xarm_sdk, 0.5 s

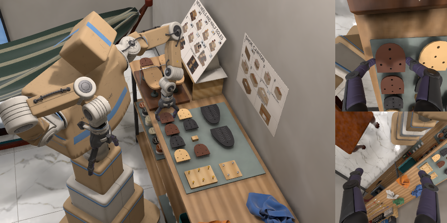R 279 -238 500, 0 0 -100, 0 100 0, 126, tips 0 -74 146, 0 74 147. L 149 421 35, 0 0 -100, 68 74 0, 68, tips 0 41 146, 0 -43 147. Base. Camera 897 -883 1619, -35 61 -72, 86 51 1
right.set_servo_cartesian([279.1, -238.4, 500.3, -179.9, -0.1, -180.0])
right.set_gripper_position(850)
right.move_thumb(0.0, -74.4, 146.1)
right.move_index(0.0, 73.7, 146.7)
left.set_servo_cartesian([148.8, 421.4, 34.9, -179.9, 0.2, 137.5])
left.set_gripper_position(460)
left.move_thumb(0.0, 41.3, 145.9)
left.move_index(0.0, -43.5, 146.9)
base.move(0.0, 0.0, 0.0)

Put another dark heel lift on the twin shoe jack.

right.set_servo_cartesian([279.2, -238.3, 500.2, -179.9, 0.0, -180.0])
right.move_index(0.0, 73.6, 146.8)
left.set_servo_cartesian([149.3, 421.1, 47.2, -179.9, 0.2, 137.5])
left.set_gripper_position(356)
left.move_thumb(0.0, 37.1, 145.8)
left.move_index(0.0, -37.3, 146.5)
